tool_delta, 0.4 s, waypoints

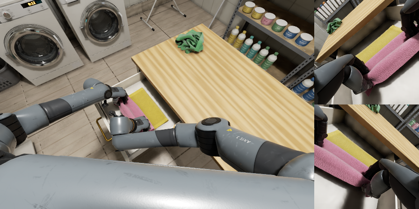R -93 761 263, -11 99 -7, 82 13 56, 11, tips 17 36 122, 25 63 124, 6 64 124, -14 58 121. L -210 763 420, -10 99 -7, -81 -12 -57, 14, tips 18 -32 123, 25 -62 124, 6 -64 125, -14 -59 121. Base. Head 5 62. Camera 1483, 0 88 47, 100 0 0

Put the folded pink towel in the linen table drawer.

R500505510500500500489t503525490i499482494m500490497r500499500 L499495511500500500486t503471488i499516494m500510496r500501499 B500500500 E499500
